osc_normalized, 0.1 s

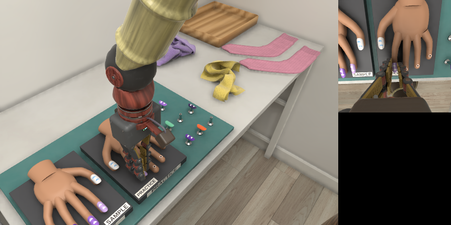R 533 -145 68, 0 0 -100, -39 -92 0, 13. Camera 358 181 586, 23 -69 -68, -94 -33 2

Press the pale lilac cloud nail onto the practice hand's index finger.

[0.000, 0.000, -0.030, -0.003, -0.002, 0.000, 1.00]
